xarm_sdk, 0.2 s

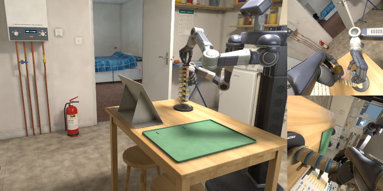R 419 -205 935, 73 58 -37, -62 78 0, 41, tips 15 18 124, 20 73 126, 4 74 126, -12 73 122, -27 72 109. L 428 -198 1091, 0 0 -100, -40 92 0, 14, tips 17 -32 123, 24 -65 126, 2 -56 122, -10 -40 60, -21 -41 54. Base. Camera 822 1496 1275, -5 -97 -25, -100 5 1
right.set_servo_cartesian([419.3, -205.3, 935.1, -179.8, 68.0, -141.3])
right.set_gripper_position(363)
right.move_thumb(15.2, 18.0, 124.2)
right.move_index(20.1, 73.4, 125.8)
right.move_middle(4.1, 74.4, 125.6)
right.move_ring(-12.0, 73.4, 122.0)
right.move_little(-27.3, 72.3, 109.2)
left.set_servo_cartesian([428.3, -198.2, 1091.3, 179.9, -0.2, -156.3])
left.set_gripper_position(121)
left.move_thumb(17.3, -31.9, 123.3)
left.move_index(24.3, -65.3, 125.6)
left.move_middle(2.4, -55.8, 122.0)
left.move_ring(-9.7, -40.5, 59.9)
left.move_little(-20.8, -40.7, 54.3)
base.move(0.0, 0.0, 0.0)

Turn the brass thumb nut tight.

right.set_servo_cartesian([419.4, -205.2, 935.5, -180.3, 68.1, -141.7])
right.set_gripper_position(229)
right.move_thumb(16.2, 46.5, 116.4)
right.move_index(19.5, 57.5, 122.4)
right.move_middle(4.3, 64.6, 122.6)
right.move_ring(-11.3, 70.2, 121.5)
right.move_little(-27.1, 70.5, 109.1)
left.set_servo_cartesian([425.6, -200.4, 1091.3, 180.0, -0.4, -167.7])
left.set_gripper_position(0)
left.move_thumb(19.5, -68.4, 105.3)
left.move_index(20.1, -40.3, 115.6)
left.move_middle(5.5, -48.8, 118.5)
left.move_ring(-9.7, -40.9, 58.0)
left.move_little(-20.9, -40.6, 52.3)
base.move(0.0, -0.1, 0.0)
